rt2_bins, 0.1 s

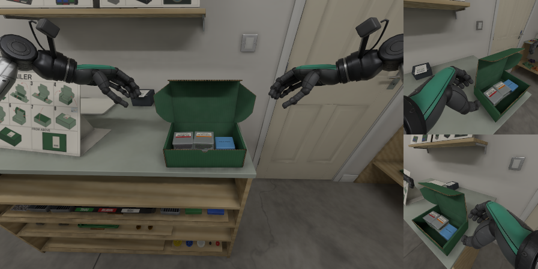R 606 -231 1094, -4 63 -78, 95 25 16, 48, tips 15 15 125, 21 78 125, 4 79 125, -12 79 122, -27 81 109. L 613 215 1092, -5 -63 -78, -95 26 -16, 47, tips 15 -16 125, 21 -78 126, 4 -79 125, -12 -79 122, -27 -81 109. Base. Head 0 24. Camera 174 0 1261, 82 0 -57, 0 -100 0

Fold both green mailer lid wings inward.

0 143 128 127 145 126 135 127 128 128 128 128 128 128 128 128 128 128 128 128 128 128 128 143 127 127 111 126 120 127 128 128 128 128 128 128 128 128 128 128 128 128 128 128 128 128 128 128 128 128
